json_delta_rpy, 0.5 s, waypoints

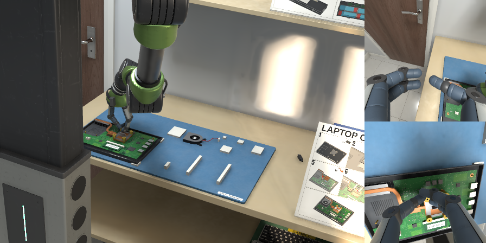R 503 113 894, 0 -16 -99, 0 -99 16, 0, tips 0 -7 143, 12 -3 141, -12 13 146. L 461 372 1117, 71 15 -68, 18 -98 -2, 12, tips 0 15 129, 12 -14 130, -12 -14 131. Base. Camera -997 -737 1854, 82 33 -47, 41 -91 7

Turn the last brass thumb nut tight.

{"right": {"position": {"x": 0.1, "y": -2.3, "z": 0.1}, "rotation": {"roll": -0.1, "pitch": 0.0, "yaw": -3.1}, "thumb": {"thumb_x": 0.0, "thumb_y": 23.9, "thumb_z": -14.0}, "index": {"index_x": 0.0, "index_y": -11.5, "index_z": -7.2}, "middle": {"middle_x": 0.0, "middle_y": -26.1, "middle_z": -14.0}}, "left": {"position": {"x": -0.2, "y": -0.6, "z": 0.2}, "rotation": {"roll": 0.1, "pitch": 0.0, "yaw": 0.0}, "thumb": {"thumb_x": 0.0, "thumb_y": -0.7, "thumb_z": -0.2}, "index": {"index_x": 0.0, "index_y": -0.1, "index_z": -0.1}, "middle": {"middle_x": 0.0, "middle_y": 0.6, "middle_z": -0.1}}, "base": {"forward": -0.1, "left": 0.0, "turn_left": 0.0}}
